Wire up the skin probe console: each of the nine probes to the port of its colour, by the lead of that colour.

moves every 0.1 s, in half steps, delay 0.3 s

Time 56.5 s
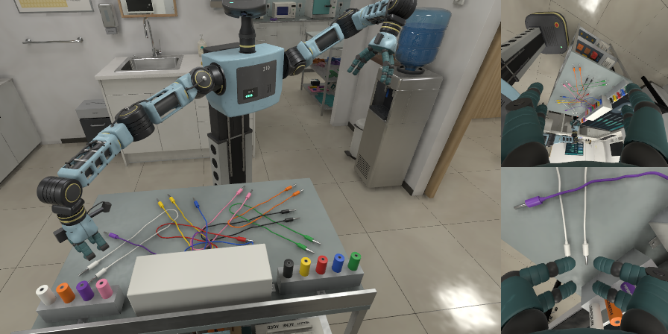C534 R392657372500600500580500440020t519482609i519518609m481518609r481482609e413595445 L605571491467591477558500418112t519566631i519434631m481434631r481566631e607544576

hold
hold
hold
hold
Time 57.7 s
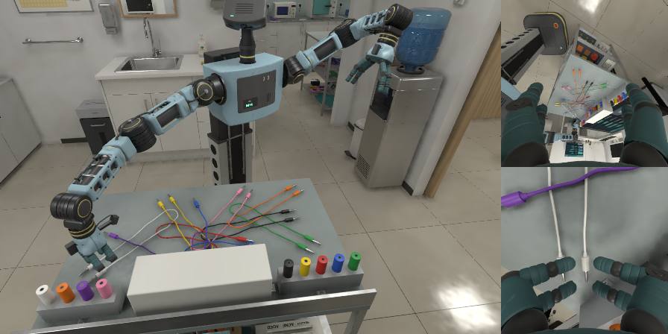C534 R394671374500600500582500442020t519482609i519518609m481518609r481482609e411603447 L605577491467591477558500418112t519566631i519434631m481434631r481566631e607550576

R503528504
R503516504
hold
L498500502
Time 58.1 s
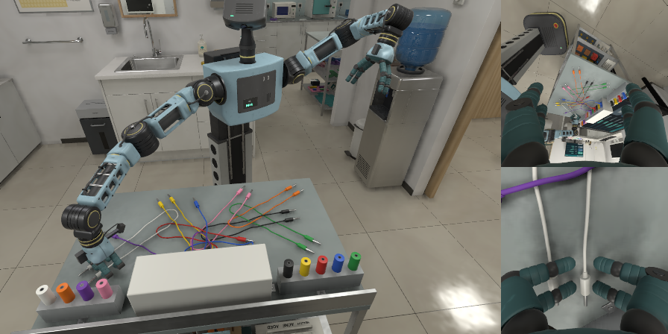C534 R395680375500600500582500443020t519482609i519518609m481518609r481482609e413607447 L605577491467591477558500418112t519566631i519434631m481434631r481566631e607550576

hold
hold
Rt500505500i500495500m500495500r500505500
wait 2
Rt500504501i500496501m500496501r500504501
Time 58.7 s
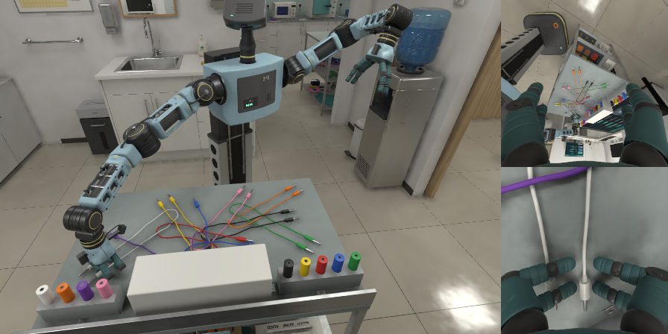C534 R395680375500600500582500443019t519482609i519518609m481517609r481482609e414608447 L605577492467591476558500418112t519566631i519434631m481434631r481566631e607550576

Rt500504501i500496501m500501501r500499501
Rt500504501i500496501
R498504502t500505500i500495500
Rt500505500i500495500
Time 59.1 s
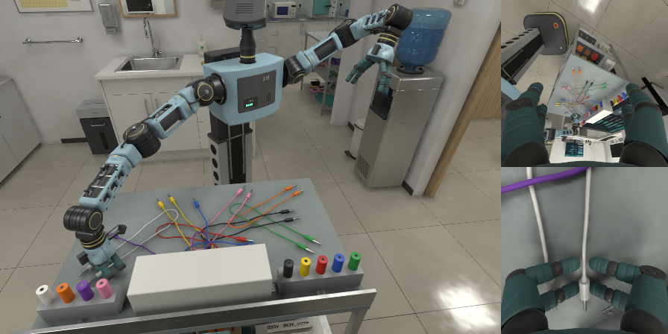C534 R395680375500600500583500443008t519488609i519512609m481513609r481487609e414608447 L605577492467591476558500418112t519566631i519434631m481434631r481566631e607550576

Rt500505500i500495500
Rt500501500i500499500m500499500r500501500
Rt500507494i500489491m500488492r500512492
Rt500513487i500480480m500479482r500521482
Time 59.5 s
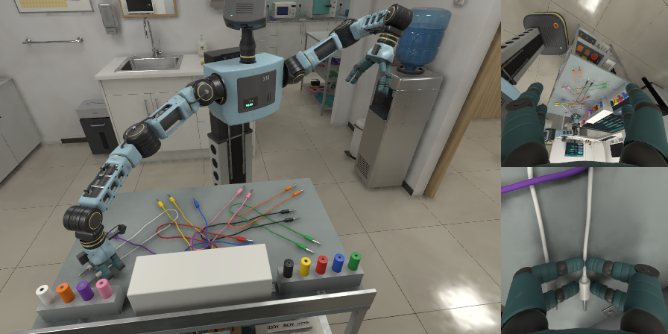C534 R395680375500600500583500444000t519493609i519509609m481514609r481486609e414608447 L605577492467591476558500418112t519566631i519434631m481434631r481566631e607550576

Rt500517482i500476472m500476474r500524474
Rt500516484i500478475m500477476r500523476
Rt500515485i500479477m500478477
hold
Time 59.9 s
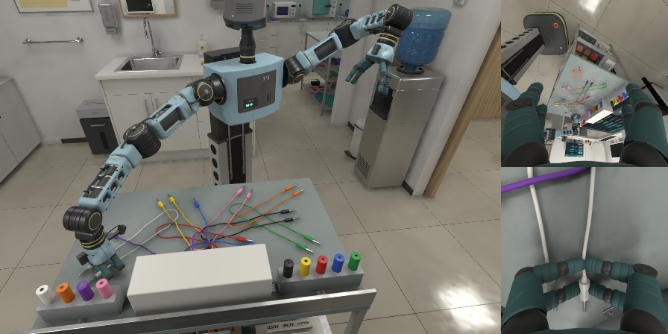C534 R395681375500600500582500443000t519495607i519505607m481511607r481488607e414608447 L605577491467591477558500418112t519566631i519434631m481434631r481566631e607550576

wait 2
R500496502 L500496502
R500488502e502486498 L500486502e500488498
R500472502r500522477e502472498 L500472502e500474498
R501454504e500456498 L501456504e500458498
R501438504e496446501 L501442506e499446496
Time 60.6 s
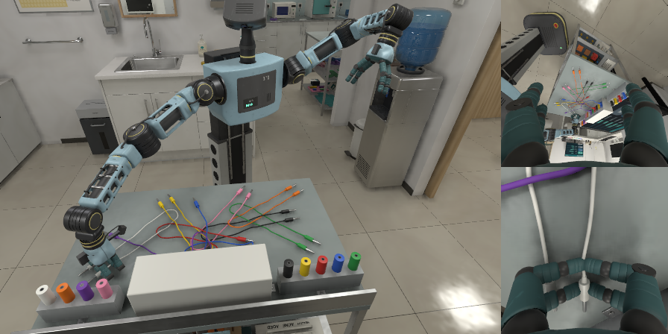C534 R395681375500600500582500443000t519495607i519505606m481511607r481489607e414608447 L605577491467591477558500418112t519566631i519434631m481434631r481566631e607550576

R501432506e494440503 L501436506e497442496
R499434504e496440501 L501436504e497442494
R501440504e498446500 L500442502e499446496
R500444502e502448500 L500446502e499448496
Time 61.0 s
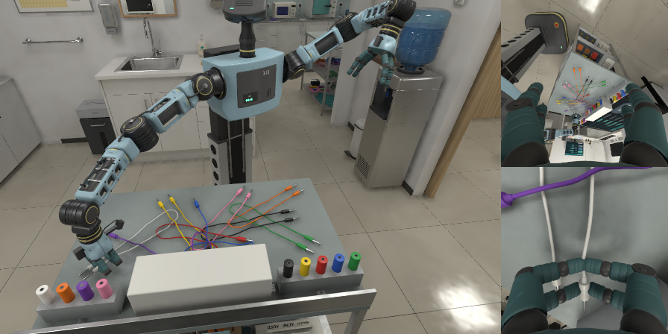C534 R395673374500600500582500443000t519495607i519505606m481511607r481489607e414602447 L605569491467591477558500418112t519566631i519434631m481434631r481566631e607544576

R503448504e502450500 L500452502e502450498
R501446504e502448500 L501450504e500448498
R501448504e502450500 L501450504e500448498
R501448504e504450497 L501450504e500448498
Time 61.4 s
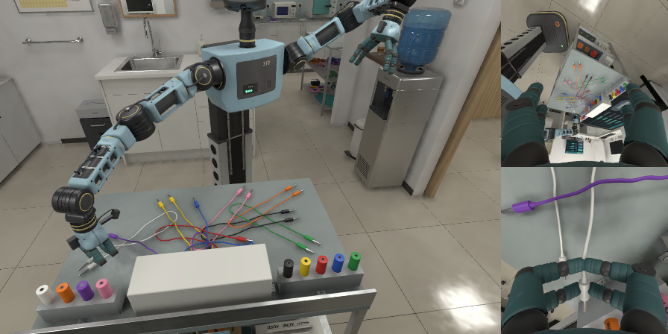C534 R395662374500600500582500443000t519495607i519505606m481511607r481489607e413590447 L605558491467591477558500418112t519566631i519434631m481434631r481566631e606533575

R501446504e502448500 L499448504e500448498
R501446504e502448500 L501448504e500448498
R501448504e504450499 L501450504e500448500
R501458504e509456495 L501460504e502452502
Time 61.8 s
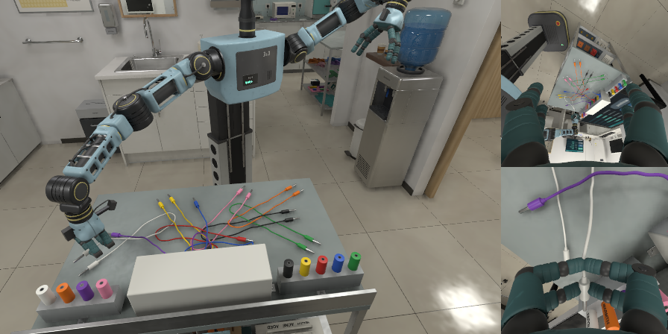C534 R395654374500600500582500443000t519495607i519505606m481511607r481489607e413581447 L605550491467591477558500418112t519566631i519434631m481434631r481566631e606524575

R501474504e509470495 L501476504e502468502
R501488504e506486497
hold
L501498504
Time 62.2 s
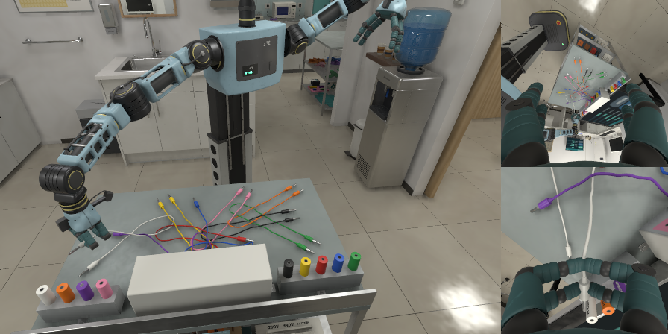C534 R395647375500600500583500443000t519495607i519505606m481511607r481489607e414573447 L605542491467591476558500418112t519566631i519434631m481434631r481566631e607516576

hold
hold
hold
hold
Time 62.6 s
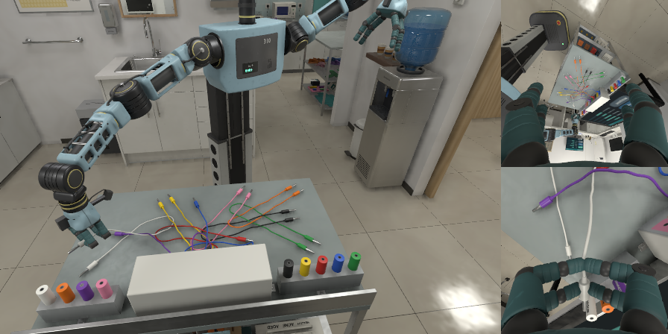C534 R395646374500600500582500443000t519495607i519505606m481511607r481489607e414573447 L605542491467591477558500418112t519566631i519434631m481434631r481566631e607515576

R509494507498492500500
R522494511498484500500
R550502523496474501500
R580512535496468499500
R612522549496460499500
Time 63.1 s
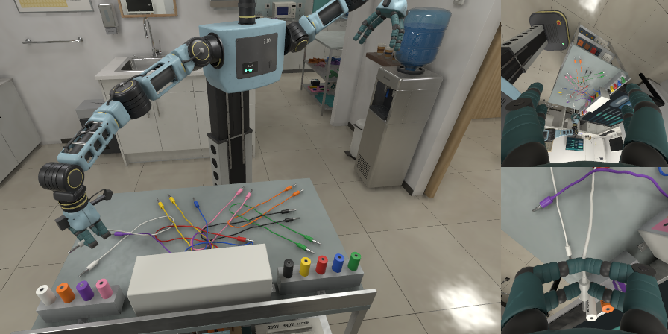C534 R395646374500600500583500444000t519495607i519505606m481511607r481489607e413572447 L605542491467591477558500418112t519566631i519434631m481434631r481566631e607515576

R635528560498456498500
R648534564498454498500
R652538564498454498500
R651542554498452498500
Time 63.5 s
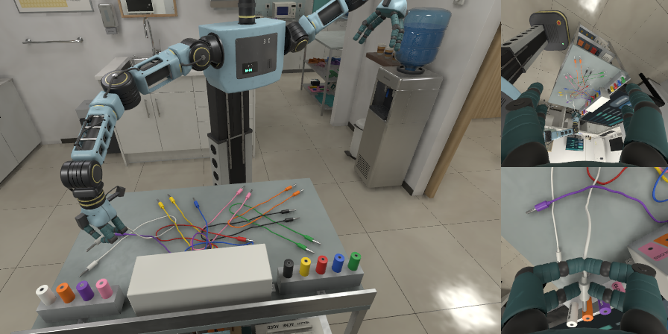C534 R406648378499600497591500459000t519495607i519505606m481511607r481489607e405566452 L605542491467591477558500418112t519566631i519434631m481434631r481566631e607515576

R645548541498450498500
R623554515496452499500
R596558491496458501500
R561552477496472501500
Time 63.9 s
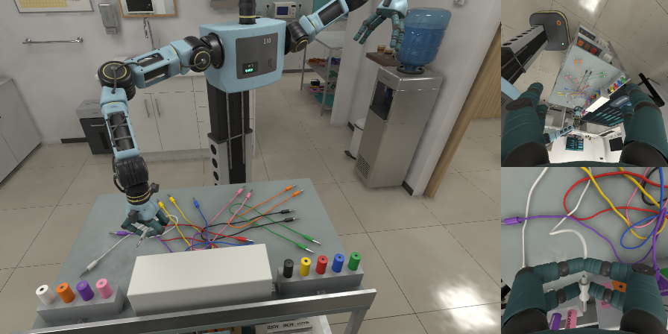C534 R431655389499600496599500486000t519495607i519505606m481511607r481489607e404563453 L605542491467591477558500418112t519566631i519434631m481434631r481566631e607515575

R535540473
R514524482
hold
R498502498500500500500
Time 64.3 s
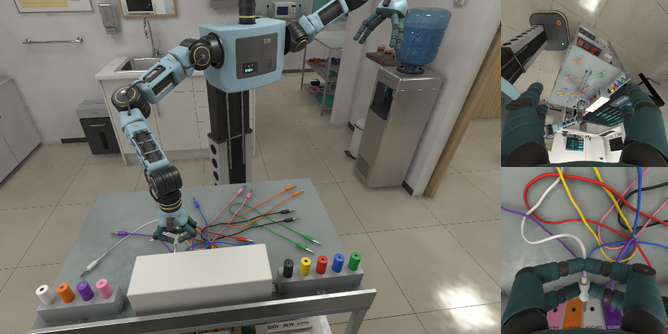C534 R449665388500600494599500511000t519495607i519505606m481511607r481489607e413583452 L605542491467591477558500418112t519566631i519434631m481434631r481566631e607515576

hold
R498498502
hold
hold
